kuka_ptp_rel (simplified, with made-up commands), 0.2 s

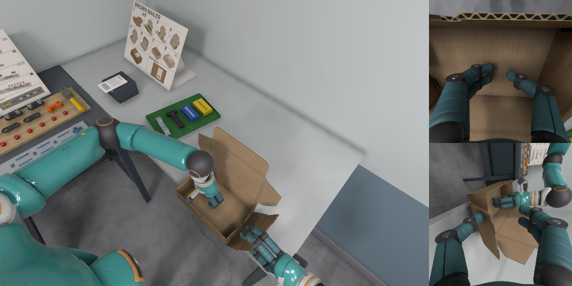R joints 33 58 -10 109 116 -70 -52, 423 -154 135, 5 90 -43, 4 43 90, 62, tips 0 -40 146, 12 39 147, -12 39 147. L joints 81 38 -64 97 74 -90 -18, 471 48 19, 9 -4 -99, 2 100 -4, 22, tips 0 19 143, 12 -19 145, -12 -22 146. Torso joints 474. Base. Camera 240 -182 759, 44 41 -80, 70 -72 2

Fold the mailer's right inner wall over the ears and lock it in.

R: PTP_REL {A1 4.22, A2 -2.54, A3 -2.66, A4 -1.00, A5 -0.07, A6 0.43, A7 0.80}
R: GRIP(49.6)
R: SET_thumb({thumb_x 0.0, thumb_y 3.4, thumb_z -0.5})
R: SET_index({index_x 0.0, index_y -6.4, index_z -1.0})
R: SET_middle({middle_x 0.0, middle_y -6.4, middle_z -1.0})
L: GRIP(27.9)
